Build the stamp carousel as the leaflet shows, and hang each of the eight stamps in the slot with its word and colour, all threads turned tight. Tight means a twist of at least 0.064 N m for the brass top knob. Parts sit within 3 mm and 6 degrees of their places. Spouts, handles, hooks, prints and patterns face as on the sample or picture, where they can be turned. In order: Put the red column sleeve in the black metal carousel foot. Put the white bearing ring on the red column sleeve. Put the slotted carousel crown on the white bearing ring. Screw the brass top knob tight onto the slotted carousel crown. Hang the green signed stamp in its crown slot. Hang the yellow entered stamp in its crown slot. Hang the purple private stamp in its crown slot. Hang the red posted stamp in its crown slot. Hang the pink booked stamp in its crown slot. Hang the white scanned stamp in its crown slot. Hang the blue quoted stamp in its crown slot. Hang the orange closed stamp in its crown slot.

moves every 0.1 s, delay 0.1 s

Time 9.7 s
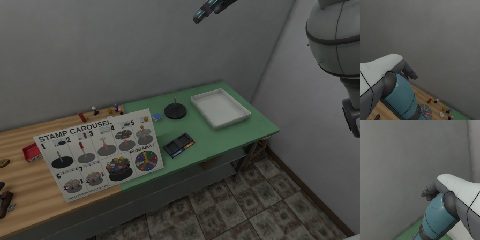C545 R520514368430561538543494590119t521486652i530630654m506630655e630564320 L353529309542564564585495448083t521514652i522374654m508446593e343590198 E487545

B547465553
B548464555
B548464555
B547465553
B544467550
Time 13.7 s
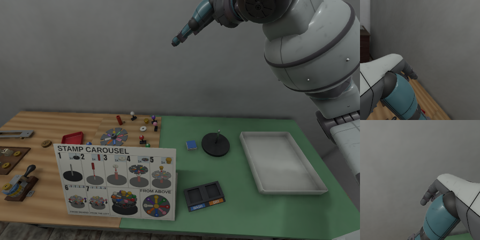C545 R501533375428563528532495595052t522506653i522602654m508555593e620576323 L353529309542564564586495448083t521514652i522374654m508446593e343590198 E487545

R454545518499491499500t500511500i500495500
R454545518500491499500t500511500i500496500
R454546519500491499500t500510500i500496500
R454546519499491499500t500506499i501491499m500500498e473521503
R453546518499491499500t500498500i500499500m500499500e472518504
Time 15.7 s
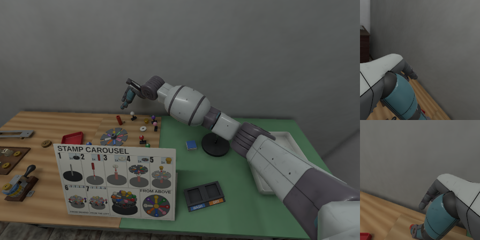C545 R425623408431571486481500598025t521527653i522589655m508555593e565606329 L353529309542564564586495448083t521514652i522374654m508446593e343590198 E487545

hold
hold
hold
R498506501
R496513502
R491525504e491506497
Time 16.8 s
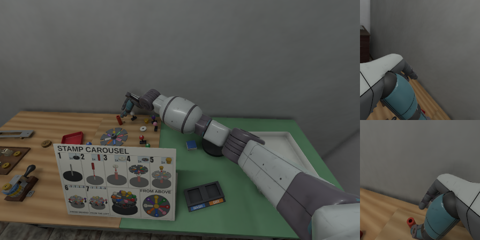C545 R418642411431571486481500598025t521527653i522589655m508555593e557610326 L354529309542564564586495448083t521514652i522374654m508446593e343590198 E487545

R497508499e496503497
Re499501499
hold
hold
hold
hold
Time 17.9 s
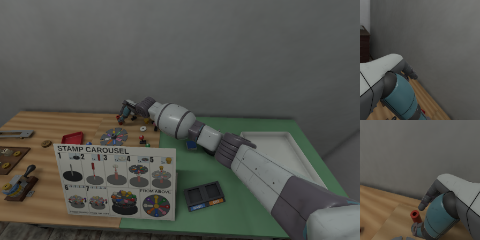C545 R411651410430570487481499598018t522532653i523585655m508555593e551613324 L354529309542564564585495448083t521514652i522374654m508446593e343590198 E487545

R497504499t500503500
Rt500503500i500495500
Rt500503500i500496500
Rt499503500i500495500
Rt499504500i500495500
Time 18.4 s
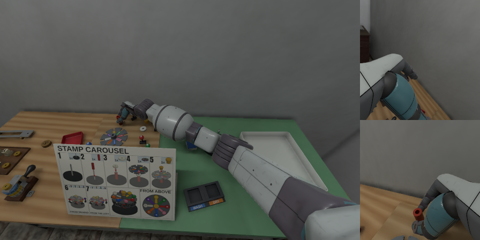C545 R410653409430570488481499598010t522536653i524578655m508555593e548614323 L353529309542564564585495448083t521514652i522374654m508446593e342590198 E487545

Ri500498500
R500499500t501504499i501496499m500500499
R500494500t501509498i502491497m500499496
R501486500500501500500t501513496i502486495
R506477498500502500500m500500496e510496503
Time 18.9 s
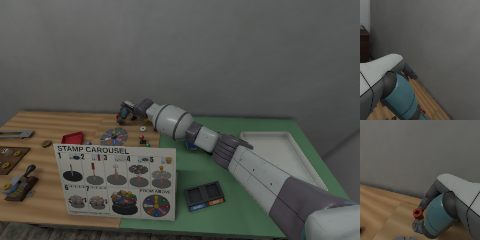C545 R410651409430570488481499598006t521538653i524575655m508554590e548614323 L354529309542564564585495448083t521514652i522374654m508446593e343590198 E487545

R513473495500503500500t502514496i502487496m500500496e518498502
R527476492500506500500m500500496
R541485488500509500500m500500496
R550489485500510500500t501514496m500500496
R552488484500510500500e546516481
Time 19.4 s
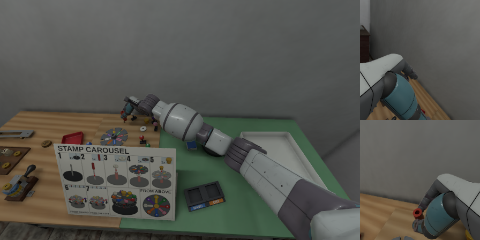C545 R423640406429570496492498600006t522538653i524574654m508554584e560617321 L353529309543564564585495448083t521514652i522374654m508446593e343590198 E487545

R553489484499511500500m500500496e545513481
R553490484499511500500e543512479
R553490483500511500500e541511478
R552490483500510500500m500501498e540508478
R552491484499510500500e539506478
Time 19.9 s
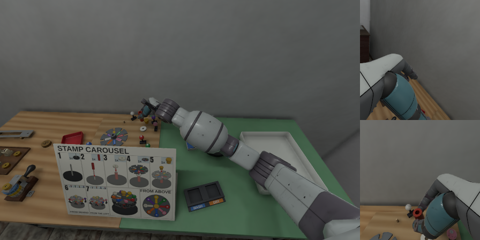C545 R451634397429570510513498599006t522538653i524574654m508555580e582624310 L353529309543564564585495448083t521514652i522374654m508446593e343590198 E487545

R553490485499511500500e537503477
R553490484500511500500e537502477
R552490483500511499500e537500477
R552492483499511499500e536499478
R552489485499511500500e535496478
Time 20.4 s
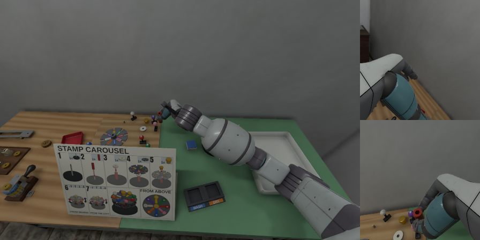C545 R478629389433570524532499595006t521538653i524574654m508555578e602626297 L353529309543564564585495448083t521514652i522374654m508446593e343590198 E487545

R553491484499511500500e535495477
R553490484500511499500e535492477
R552490484500511499500e535490477
R552489485500511500500e534488477
R552491484499511500500e534487476
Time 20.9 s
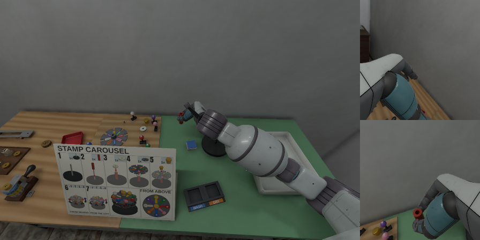C545 R506623382438570537550499586006t521538653i524574654m508555578e620623285 L353529309543564564585495448083t521514652i522374654m508446593e343590198 E487545

R551491484499511499500e534484476
R551490484500511499500t503514496e534481476
R552490485500511500500e534478476
R551491485499511500500e533477476
R549491486499511499500e531474477
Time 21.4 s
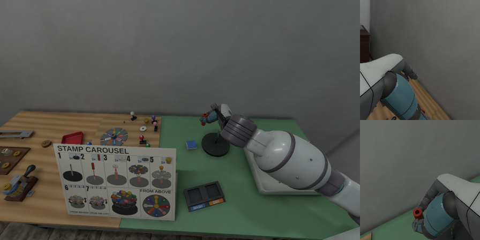C545 R531619374445569547565500576006t522538653i524574654m508555578e639614271 L353529309543564564585495448083t521514652i522374654m508446593e343590198 E487545

R540496488500509499500e525477480
R530502491500507499500
R517509496499505500500
R507511499
R502510500
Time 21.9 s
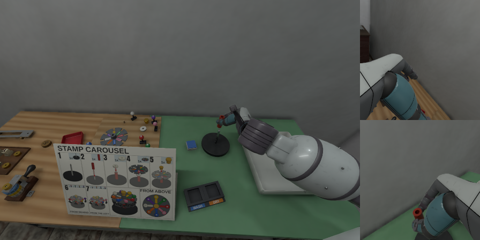C545 R550618369453570554576500565006t523538653i524574654m508555578e650605262 L353529309542564564585495448083t521514652i522374654m508446593e343590198 E487545

hold
hold
hold
R501504500499500499500
R502507500499500498500
R502508500
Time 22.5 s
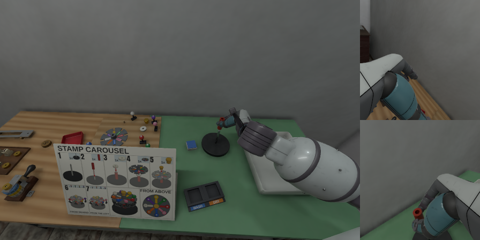C545 R551621369454571554576500565006t523538653i524574654m508555578e650605260 L354529309542564564585495448083t521514652i522374654m508446593e343590198 E487545

R501507500
R500505500
R500504500t501514496
hold
hold
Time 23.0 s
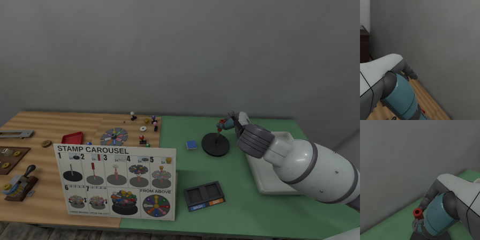C545 R551624369454571553576499565006t523538653i524574654m508555578e650606259 L354529309542564564585495448083t521514652i522374654m508446593e343590198 E487545

hold
R499502500
R499505500499500501500e500500500
R499509500e500500498
R500512500e499502496
R500519499e498506494
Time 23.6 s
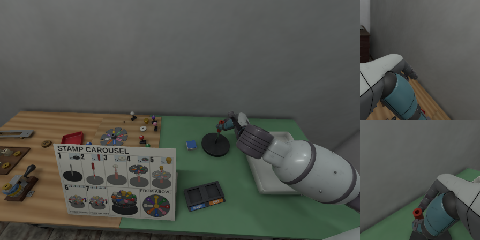C545 R551626369454571553576501565006t523538653i524574654m508555578e650606259 L353529309542564564585495448083t521514652i522374654m508446593e343590198 E487545

R500525499e497508492
R500527500e496509491
R500527500e496508491
R500529500e496509491
R500527500e495509492
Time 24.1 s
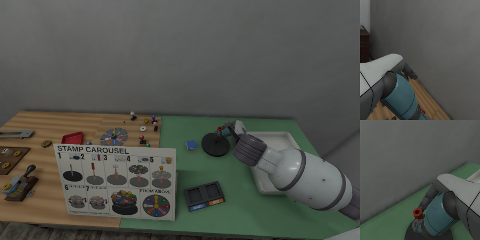C545 R551638369454571553576501565006t522539653i524575655m508555578e648610255 L353529309542564564585495448083t521514652i522374654m508446593e343590198 E487545

R500524500e495508493
R500519500e496507494
R500513500e497505496
R500509499e498503498
R500504500e499501499
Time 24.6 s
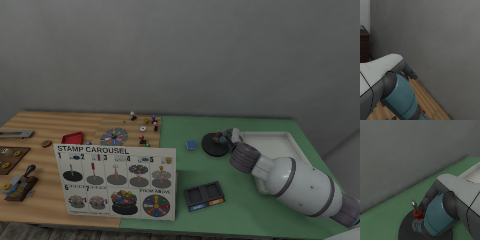C545 R551650369454571553576501565006t523539653i524575655m508555578e646614251 L354529309542564564585495448083t521514652i522374654m508446593e343590198 E487545

Re499501500
R500500500
hold
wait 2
Rt500511497i501490497
Rt500498501i499506502m500500502
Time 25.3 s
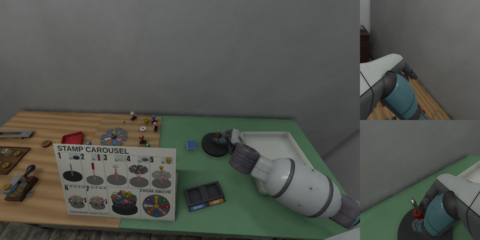C545 R551650369454571553576501565006t522539653i524575655m508555578e646614251 L354529309542564564585495448083t521514652i522374654m508446593e343590198 E487545

Rt499477504i498524504m500500505
Rt498458502i498541501m500499510
Rt500459499i499545496m500499511
Rt500470495i499528495m500500509
Ri500513496m500500505
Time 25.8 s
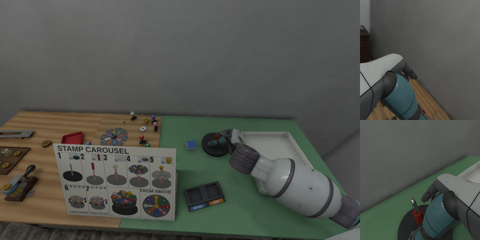C545 R551650369454571553576501565072t521496655i522622655m508554590e646614251 L354529309542564564585495448083t521514652i522374654m508446593e343590198 E487545

hold
Ri500503499
hold
hold
R502495498t500508502i500497501
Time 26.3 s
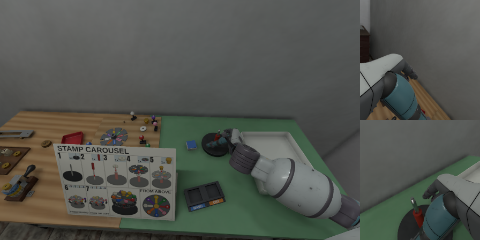C545 R551650369454571553576501565084t521486652i522628653m508554593e646614251 L354529309542564564585495448083t521514652i522374654m508446593e343590198 E487545

R504488495t500511502i500492502
R508477492t500513501i500490501e514481500
R510468491500498499500t500512500i500490500e520470503
R508462499500493496500t500510500i500491500e523462512
R501465508500488493500t500510500i500490500e519462519
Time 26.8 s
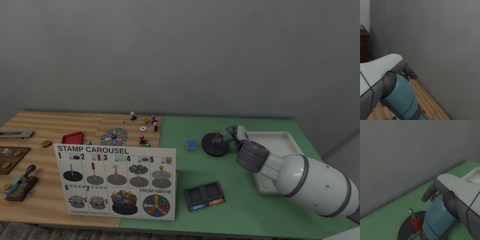C545 R554640366453572552574500567061t521503653i522615655m508554593e651607252 L353529309543564564585495448083t521514652i522374654m508446593e343590198 E487545

R489475515500485492500t501509498i500490498e509476523
R476487516500484492500t501510492i500490493e497493525
R463502514500483491500t502510485i501491488e485511527
R454506515501481490500t502509483i502492485
R450509515501480490500t501504490i501497492
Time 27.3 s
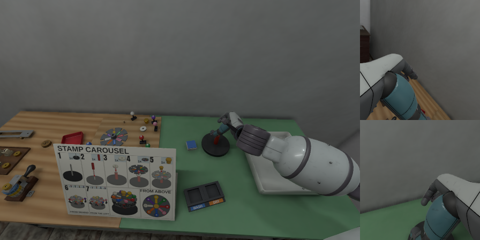C545 R543632372453579539552489585035t523520642i523597645m508554593e653599263 L354529309542564564586495448083t521514652i522374654m508446593e343590198 E487545

R449510515500479490500t500502494i501498495
R448510515500480489500i501498496e470514537
R448510515500480489500e469511539
R447510515500480490500e467510538
R447511515500479490500e465508538
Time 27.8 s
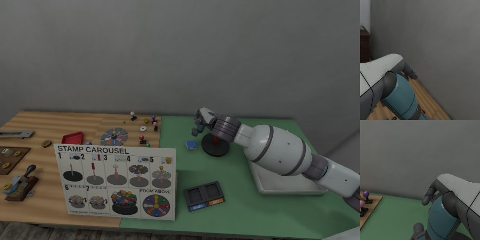C545 R516638380458588523515482597029t524524633i525592635m508554593e638608282 L353529309542564564586495448083t521514652i522374654m508446593e343590198 E487545

R447509515500479490500e464504539
R447510514500480490500e462502539
R447510514500480490500e460499539
R446510514501480490500e458497538
R446511515501480490500
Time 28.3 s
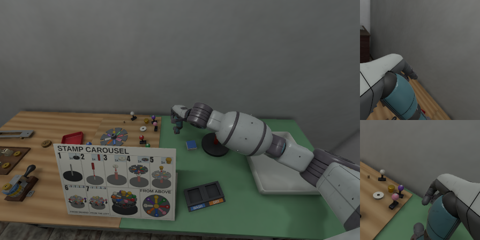C545 R489643387471595509476483596029t524524633i525592635m508554593e618610303 L354529309542564564586495448083t521514652i522374654m508446593e342590198 E487545

R446511514500480490500
R446510514500480490500
R446510514500480490500
R447511513500480489500e446484532
R449511513500480490500e445482529
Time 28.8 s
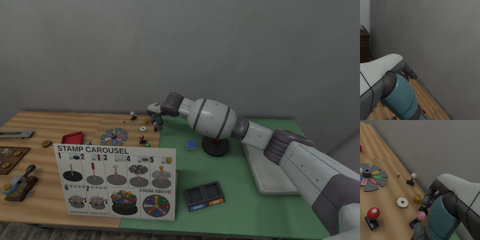C545 R462649394488599502441491580029t524524633i525592635m508554593e593606321 L354529309542564564586495448083t521514652i522374654m508446593e342590198 E487545

R456512511501483492500e451486521
R467515507501487494500
R482516503500493496500
R494514501500497498500
R500509500
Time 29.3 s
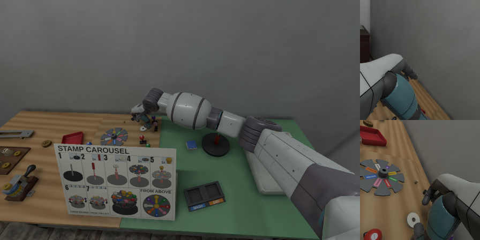C545 R446656398500600501423500564029t524524633i525592635m508554593e571600332 L354530309542564564586495448083t521514652i522374654m508446593e343590198 E487545

hold
hold
hold
R499505500500499500500
R499510500
R500516500
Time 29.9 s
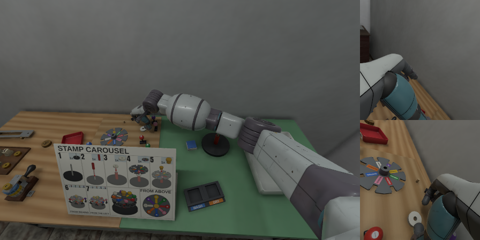C545 R446658399500600501423500563029t524524633i525592635m508554593e570601331 L353529309542564564585495448083t521514652i522374654m508446593e343590198 E487545

R500518500500500501500
R500517500
R500513500
hold
R500502500
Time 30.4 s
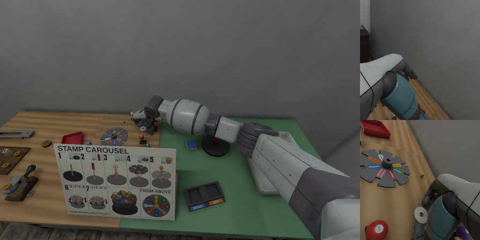C545 R446666398500600501422499563029t524524633i525592635m508554593e569604329 L353529309542564564585495448083t521514652i522374654m508446593e343590198 E487545

hold
hold
Rt500504500i500497500
Rt500505500i500495500
hold
Rt500504500i500496500
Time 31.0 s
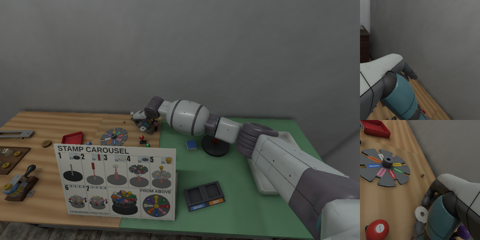C545 R445666399499600501422499563024t524527633i525589634m508554593e569605329 L353529309542564564585495448083t521514652i522374654m508446593e343590198 E487545

Ri500496501
Ri500496501
Rt500502500i500496501
Rt500499500i500500501
Rt500500499i500498499m500500499
Rt501503499i501496499m500500496
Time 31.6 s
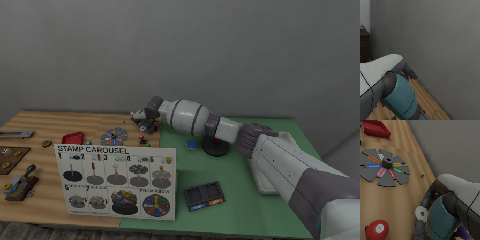C545 R445666399499600501422499563019t524530633i525584635m508554593e568605329 L353529309542564564585495448083t521514652i522374654m508446593e343590198 E487545

Rt501505499i501495498
Rm500500496
Rt500506499i501494499m500500496
Rm500500496
Rm500500496
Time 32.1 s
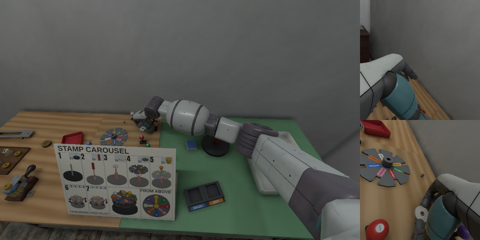C545 R446666399500600501422499563017t525532633i526583635m509554587e569605329 L353529309542564564585495448083t521514652i522374654m508446593e343590198 E487545

Rt500506498i501494498m500500496
R500498500m500500496
R499491500
R501479500500502500500m500501497
R504466499500504500500e509487507
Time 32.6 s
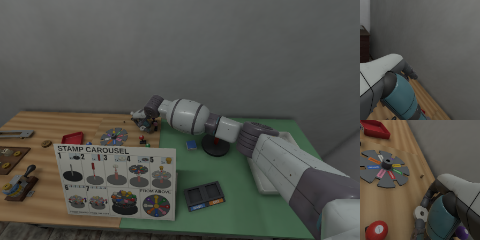C545 R445663398500600501422499563016t525532633i526583635m509554581e569604329 L353529309542564564585495448083t521514652i522374654m508446593e343590198 E487545

R515464496500506500500
R529469492500509500500
R542479489499511500500
R549484488499511500500
R552488487500511499500e546496488
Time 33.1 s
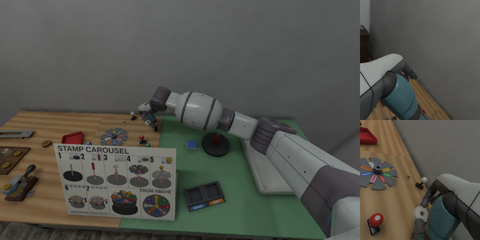C545 R459648395499600501433499574017t525532633i526583635m509555579e581600329 L353529309543564564585495448083t521514652i522374654m508446593e343590198 E487545

R553489486500512499500e547495486
R553489486499512499500e545494484
R553489486499512500500e544494482
R553489486499512500500e543492481
R553490486499512499500e542490480
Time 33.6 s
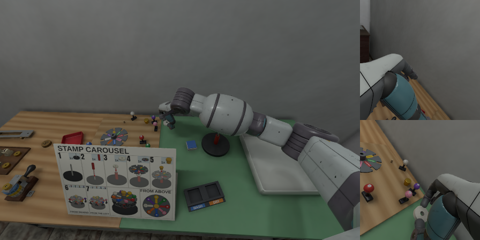C545 R486642387499600501450498587017t525532633i526583635m509555579e605598321 L353529309543564564585495448083t521514652i522374654m508446593e343590198 E487545

R553488486499512499500e541488479
R553488486499512499500e541486478
R553490486499512499500e541485476
R553489487500512500500e540483475
R553489486499511500500e539480474
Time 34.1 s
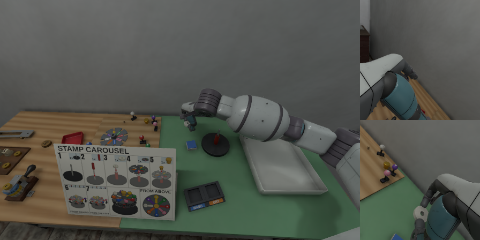C545 R514636380499600501470499595017t525532633i526583635m509555579e627592309 L353529309543564564585495448083t521514652i522374654m508446593e343590198 E487545

R553489486499511499500e538478473
R553488486499512499500e536475473
R552489486499512499500e534473472
R545493488499510499500e530476474
R535496492500508500500e522480479
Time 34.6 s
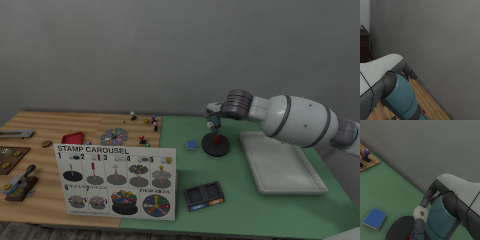C545 R542630373500600501491499600017t525532633i526583635m509555579e647580294 L353529309543564564585495448083t521514652i522374654m508446593e343590198 E487545

R523506494499506500500
R511510498
R503511499500501499500
R500507500500501499500
hold
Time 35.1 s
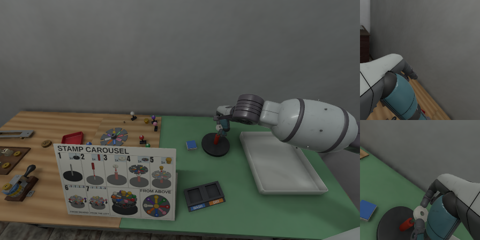C545 R550633370500600501498499600017t525532633i526583635m509555579e654575287 L353529309542564564585495448083t521514652i522374654m508446593e343590198 E487545

hold
hold
R501502500501500501500
R502505500503500501500
R502506500
R501506500
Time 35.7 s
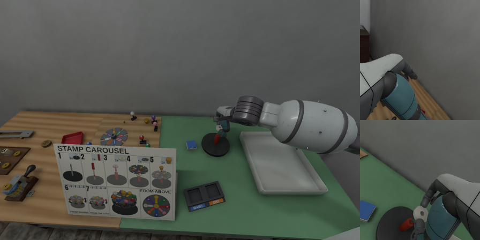C545 R550634370499600502499498600017t525532633i526583635m509555579e654575286 L353529309542564564585495448083t521514652i522374654m508446593e343590198 E487545

R500505500
R500504500
hold
R500500500
hold
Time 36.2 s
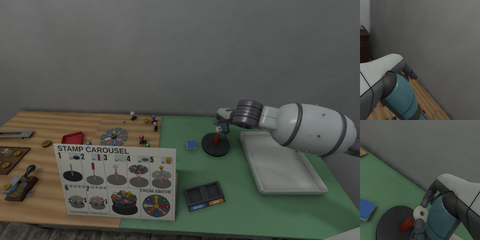C545 R550637370499600503498497600017t525532633i526583635m509555579e654576286 L353529309542564564585495448083t521514652i522374654m508446593e343590198 E487545

hold
R499503500t500505499i501493497
R499505500501500501500
R500508500
R500509500
R500514500
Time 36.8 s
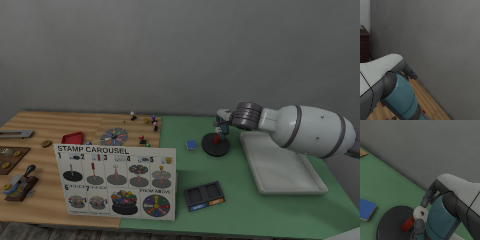C545 R550639371498600504498496600017t525532633i526583635m509555579e654576286 L353529309542564564585495448083t521514652i522374654m508446593e343590198 E487545

R500520500
R500516501
R500512500
R500509500
R500507500
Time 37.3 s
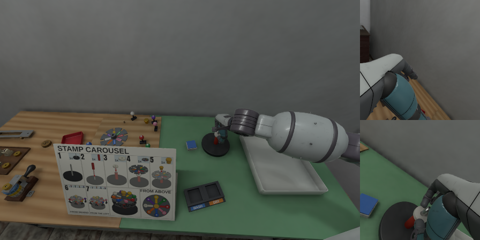C545 R550646370498600504498496600017t525532633i526583635m509555579e653579285 L353529309542564564585495448083t521514652i522374654m508446593e343590198 E487545

hold
hold
hold
Rt500504500i501495500
Rt501499508i498505511m500500501
Rt497481518i496525519m500499506
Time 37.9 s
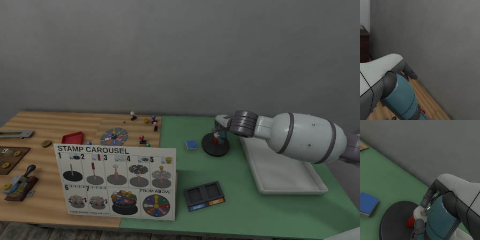C545 R550647371498600504498496600017t525532633i526583636m509555579e653580285 L353529309542564564585495448083t521514652i522374654m508446593e343590198 E487545

Rt495467519i496538516m500500507
R500501501t497461509i498532505m500500508
Rt500475501m500500508
Rt501488498i500508497
Rt500495499
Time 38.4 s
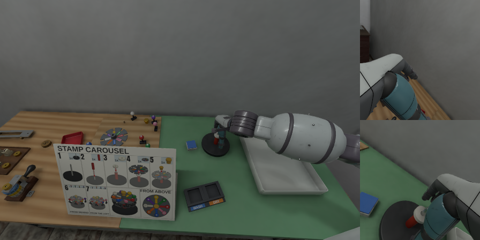C545 R550647371498600504499496600076t521491653i521621655m509555590e653580285 L353529309542564564585495448083t521514652i522374654m508446593e343590198 E487545

Rm500500501
Ri500506498
hold
R500499500t500506501i500497500
R500493500t500510501i500493500
